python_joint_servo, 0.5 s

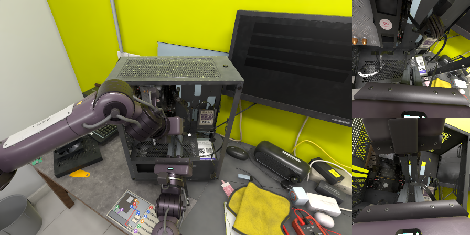R joints 9 -1 -54 90 60 16 -18, 560 0 263, 90 -10 41, -22 -94 26, 14. L joints 77 33 -66 109 -71 -36 143, 571 4 292, 64 -34 -69, -22 -94 25, 5. Torso joints 707. Base. Head 0 38. Camera 142 1 679, 79 0 -61, 0 -100 0
right.servo_j([0.150, -0.016, -0.942, 1.565, 1.042, 0.287, -0.317])
right.gripper.move(0.014)
left.servo_j([1.344, 0.568, -1.154, 1.896, -1.247, -0.635, 2.493])
left.gripper.move(0.005)
torso.move(0.707)
base.move(0.000, 0.000, 0.000)
head.move(-0.001, 0.658)

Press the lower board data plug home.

right.servo_j([0.205, 0.006, -0.921, 1.374, 1.028, 0.576, -0.142])
left.servo_j([1.344, 0.568, -1.154, 1.898, -1.247, -0.635, 2.494])
left.gripper.move(0.000)
